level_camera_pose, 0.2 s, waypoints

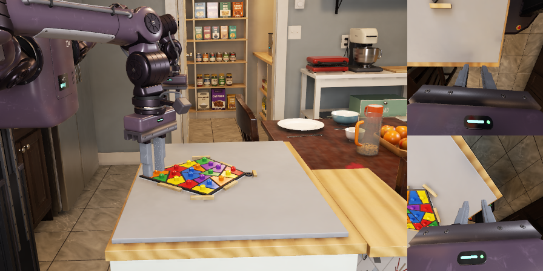R -111 289 756, 0 100 0, -55 0 -83, 27. L -118 290 1334, 0 100 0, -100 0 7, 27. Base. Camera 443, -1 28 96, 100 2 0
R472572439500600500445500417027 L470573583500600500400500507027 B500500500

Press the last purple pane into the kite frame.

done
